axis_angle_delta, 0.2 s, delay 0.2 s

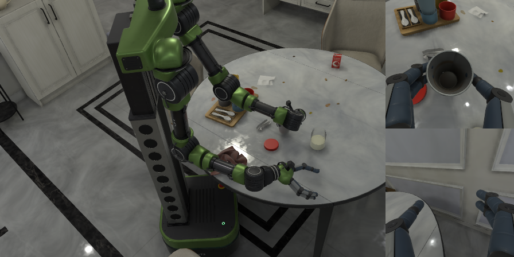R 555 -397 988, 92 -28 -26, -29 -96 0, 100, tips 0 -59 145, 12 58 146, -12 58 146. L 525 84 865, -29 64 -71, 91 42 0, 61, tips 0 39 145, 12 -40 147, -12 -39 147. Base. Camera 277 -1228 2188, -12 70 -71, 99 2 -15

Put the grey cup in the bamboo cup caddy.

right position: -0.1 0.1 0.1; rotation: -0.96 -0.24 -0.17 0.1; gripper: 10.0; thumb: 0.0 0.0 0.0; index: 0.0 0.0 0.0; middle: 0.0 0.0 0.0
left position: -7.9 6.5 5.9; rotation: 0.77 0.63 -0.04 1.1; gripper: 4.6; thumb: 0.0 -1.2 -0.1; index: 0.0 1.1 -0.1; middle: 0.0 1.0 -0.1
base: 0.0 0.0 0.0
